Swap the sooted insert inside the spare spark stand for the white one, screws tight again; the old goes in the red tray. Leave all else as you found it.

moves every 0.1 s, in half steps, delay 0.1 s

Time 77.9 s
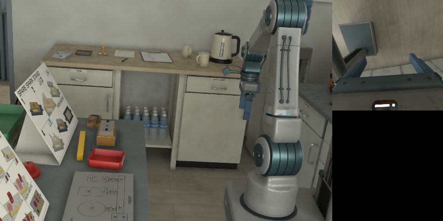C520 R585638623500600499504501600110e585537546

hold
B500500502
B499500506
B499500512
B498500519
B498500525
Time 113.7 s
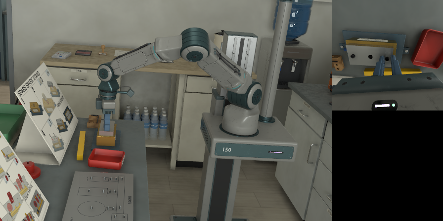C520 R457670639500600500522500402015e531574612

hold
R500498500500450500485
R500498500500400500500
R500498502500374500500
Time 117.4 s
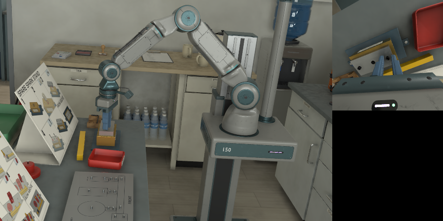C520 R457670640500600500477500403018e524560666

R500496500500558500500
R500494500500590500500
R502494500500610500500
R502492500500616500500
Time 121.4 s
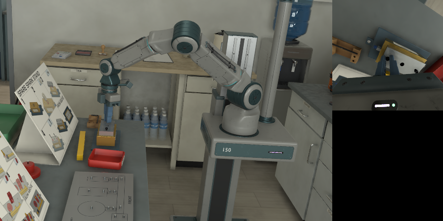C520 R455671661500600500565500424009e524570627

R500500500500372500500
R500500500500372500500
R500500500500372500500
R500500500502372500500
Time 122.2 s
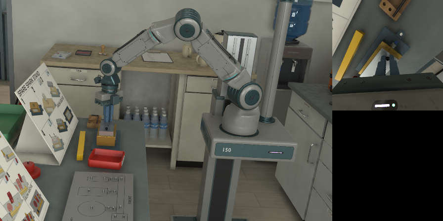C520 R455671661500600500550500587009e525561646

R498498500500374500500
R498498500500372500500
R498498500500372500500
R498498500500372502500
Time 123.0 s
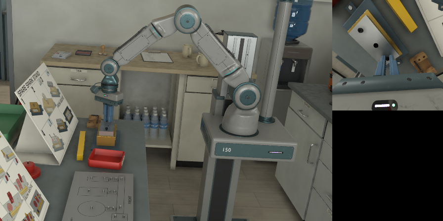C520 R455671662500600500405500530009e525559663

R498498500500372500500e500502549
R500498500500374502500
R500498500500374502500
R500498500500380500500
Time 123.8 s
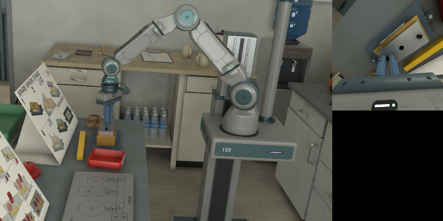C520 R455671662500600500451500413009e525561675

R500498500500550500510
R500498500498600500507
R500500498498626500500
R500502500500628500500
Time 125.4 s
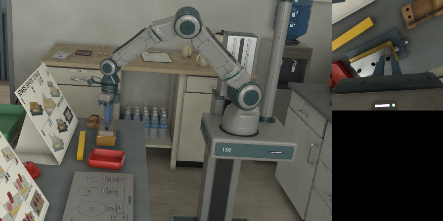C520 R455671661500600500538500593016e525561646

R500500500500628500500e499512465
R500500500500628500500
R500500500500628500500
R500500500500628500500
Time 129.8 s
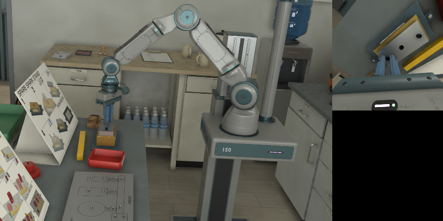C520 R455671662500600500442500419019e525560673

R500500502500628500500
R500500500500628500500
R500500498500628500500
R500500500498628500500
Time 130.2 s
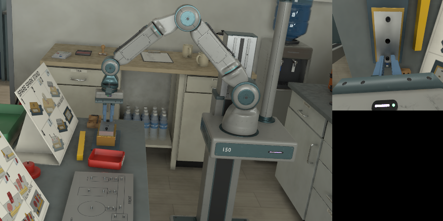C520 R455671661500600500400500494016e526559665

R500500500498628500500e500502467
R500500500498628500500
R500500500500628498500
R500500500500628498500
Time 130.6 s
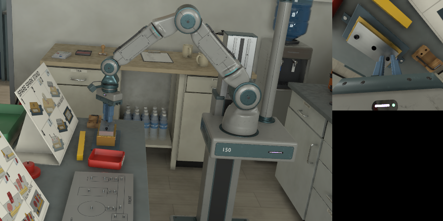C520 R455671661500600500434500575016e526559657

R500500500500628500500
R500500500500628500500
R500500500498626500500
R500500498498626500500
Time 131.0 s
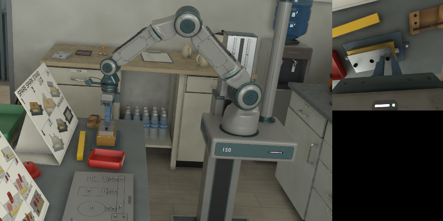C520 R455671662500600500517500598016e525561648

R500500500500628500500
R500500500500628500500
R500500500500628500500
R500500500500628500500
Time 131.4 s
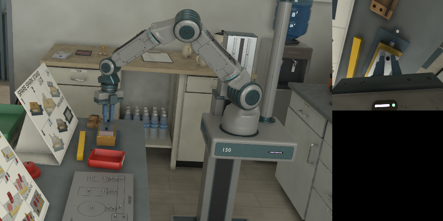C520 R455670661500600500592500538016e525564638

R500500500500628500500
R500500500500628500500
R500500500500628500500
R500502500500628500500
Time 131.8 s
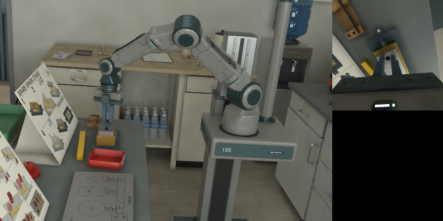C520 R455670661500600500587500451016e524569629

R500500500500618502500
R500500500500578502500
R500500500500532500500
hold
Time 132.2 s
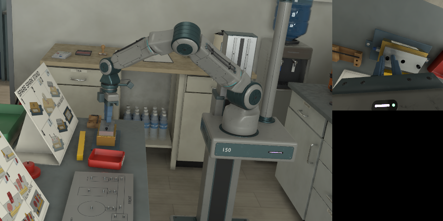C520 R455670661499600500537500407016e524573624

hold
hold
R500500500500450500484
R500500500500400500500
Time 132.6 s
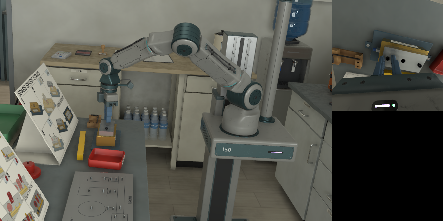C520 R455671661500600500537500407016e524573624

R500498500500374500500
R500498500502372500500
R500498500500372500500
R500498500500372500500
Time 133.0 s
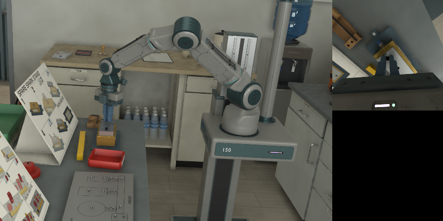C520 R455671661500600500591500459009e525568631

R500498500500372500500
R500498502500372500500
R498498501500372500500
R498498501500372500500
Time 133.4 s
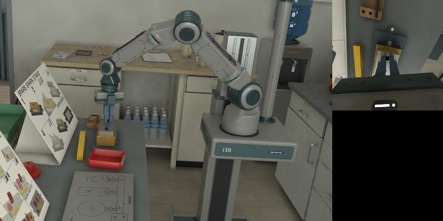C520 R455671661500600500583500556009e525563642

R498498500500372500500
R498498500500372500500
R498498500500372502500
R498498500500372502500
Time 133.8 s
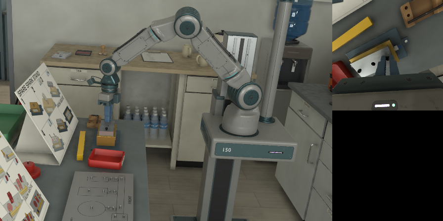C520 R456671662501600500508500600009e525560650

R498498500501372502500
R498498500502372500500
R498498500500374500500
R498498500500374500500
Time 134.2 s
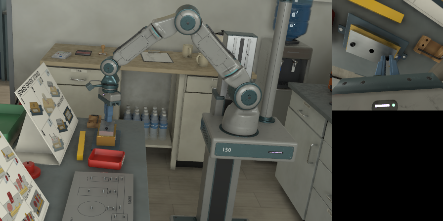C520 R456671662501600501427500568009e525559658

R499498498500372502500
R499498498500372502500
R499498498500372500500
R500498498500372500500e500502548
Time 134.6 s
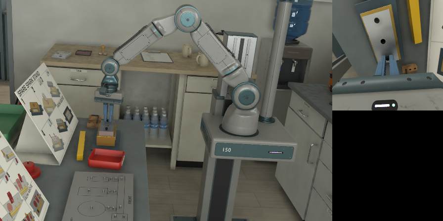C520 R455671662500600500400500497008e525559664

R500498498500372502500
R500498498500380502500
R500498498500422500500
R502498499500468500500
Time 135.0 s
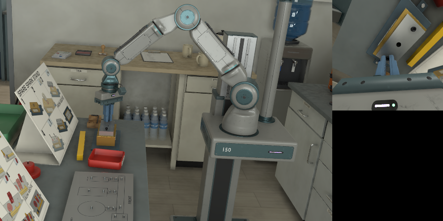C520 R455671662500600500445500416008e525560674

hold
hold
R502498499498550500510
R502498499498600500507
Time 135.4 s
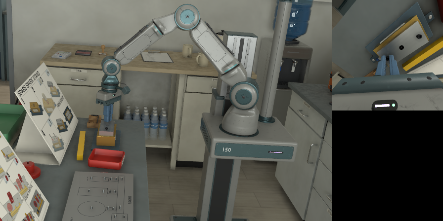C520 R455671662500600500449500414009e526560674

R500498500500628500500
R500500500500628498500
R500500500499628498500
R500500500498628500500
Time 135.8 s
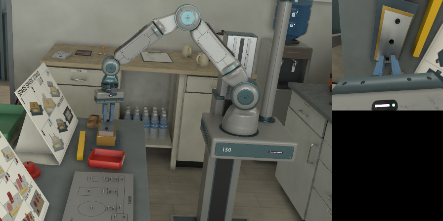C520 R455670661500600500404500472015e526559667

R500500502500628500500
R500500500500628500500
R500500500500628500500
R500500500498628500500
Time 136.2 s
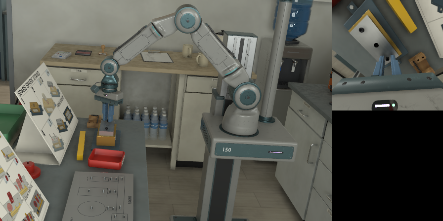C520 R455670661500600500419500558015e526559659

R500500500498628500500
R500500500500628500500
R500500498500628500500
R500500498500626500500e501508465
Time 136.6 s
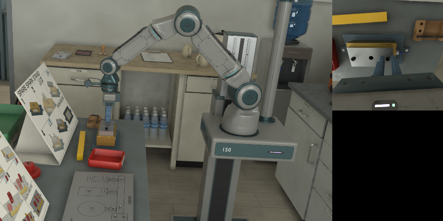C520 R455670662500600500495500600015e525560650

R502500500498626500500
R501500502498628500500
R500500500500628500500
R500500498500628500500
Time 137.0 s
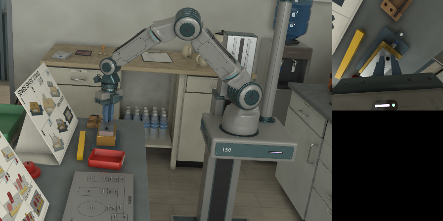C520 R455670662500600500582500558015e525563640

R500500500500628500500
R500502500498628500500
R498500500500628500500
R500500500500628500500
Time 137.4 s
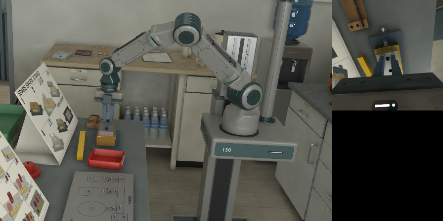C520 R455670661500600500599500483015e525566634

R500500500500628500500
R502500500500620502500
R500500500500578500500
hold
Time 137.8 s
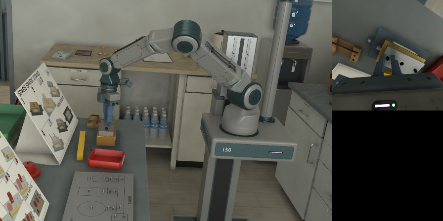C520 R455670661500600500542500409015e524572624

R500500502500504500500
hold
hold
R500500500500450500485
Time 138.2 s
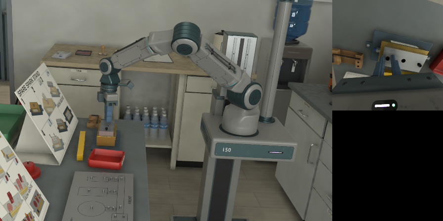C520 R455670661500600500537500407015e524572624

R500500500500400500500
R500498500500374500500
R500498500500372500500
R500498500500372500500
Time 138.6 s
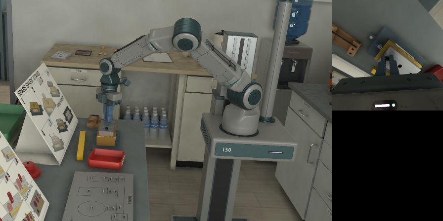C520 R455670661500600500580500440008e524569629

R500498500500372500500
R500498500500372500500
R500498500502372500500
R498498500500372500500
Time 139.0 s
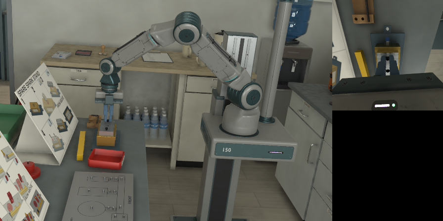C520 R455670661500600500593500536008e525563640

R498498500500372500500
R498498500500372500500
R498498500500372502500
R498498500500372502500
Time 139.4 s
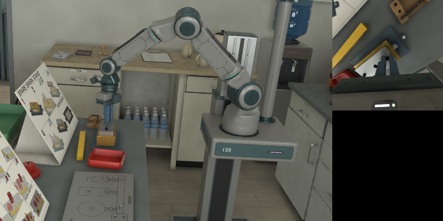C520 R456670661501600500530500595008e525561649

R498498500502372500500
R498498500502372500500
R498498500500374500500
R498498500500374502500
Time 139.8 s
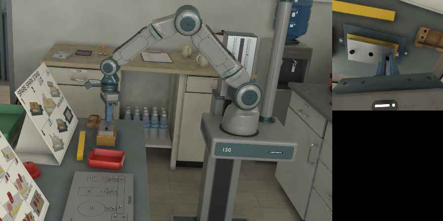C520 R456670662501600501444500583008e525559657

R498498500500372502500
R498498500500372500500
R498498500500372500500
R498498500500372502500
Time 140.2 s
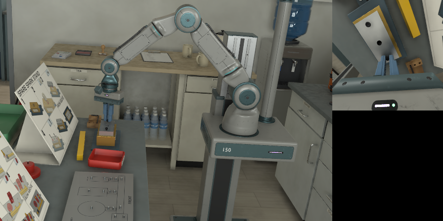C520 R455670662501600500400501508008e525559665

R500498500500372502500
R500498500500372502500
R500498500502380500500
R500498500500422500500
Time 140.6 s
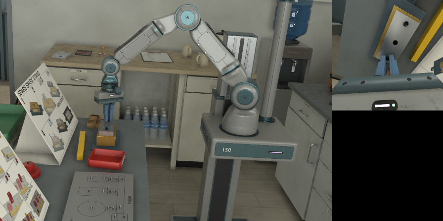C520 R455670662500600500431500427008e525560673

R500498500500468500500
hold
hold
hold
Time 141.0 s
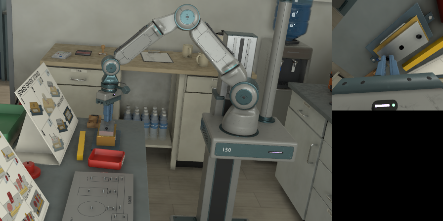C520 R455670662500600500451500413008e525560674

hold
R500496500
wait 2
R500496500500550500510
R500496500500598500507
R500496500500624500500
R502500500500624500500
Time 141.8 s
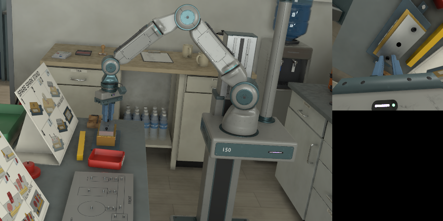C520 R455670662500600500419500442015e526559669

R500500500500624500500
R500500498500624500500
R500500498498626500500
R500500500498626500500e500500469
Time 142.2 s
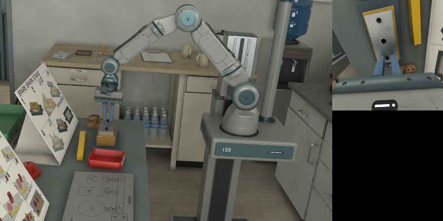C520 R455670662500600500403500525015e526559661

R502500500500624500500
R500500500500624500500
R500500498500624500500
R500500500498624500500
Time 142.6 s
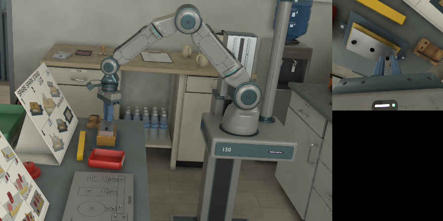C520 R455670661500600500457500590015e526559653

R500500500498624500500
R500502500500626500500
R500500500500626500500
R500500500500624500500
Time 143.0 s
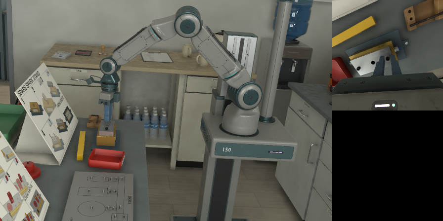C520 R455670662500600500532500595015e525561647

R502500500498624500500
R500502498498624500500
R500500500500624500500
R500500500500624500500
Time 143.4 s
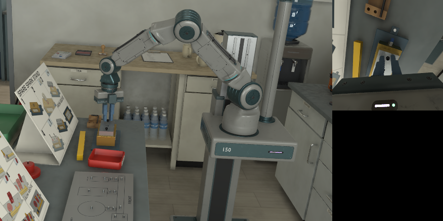C520 R455670661500600500593500536015e525564639

R500500500500626500500
R502500500500626500500
R500500500500624500500
R500500500500624500500
